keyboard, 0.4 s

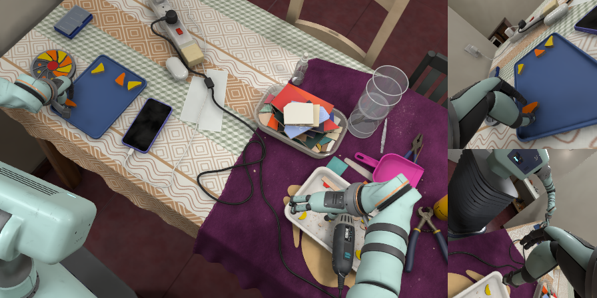R 249 983 333, -9 99 9, -97 -11 21, 61, tips 12 3 105, 18 76 105, 3 76 105. L -335 1136 681, 0 100 0, -24 0 -97, 12, tips 13 -22 105, 13 -56 106, 5 -36 62. Base. Camera 1155, 6 90 44, 100 -7 0

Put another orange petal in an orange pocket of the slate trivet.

L> d1 f3 w1 x4 thumb 0 -5 0 index 0 4 0
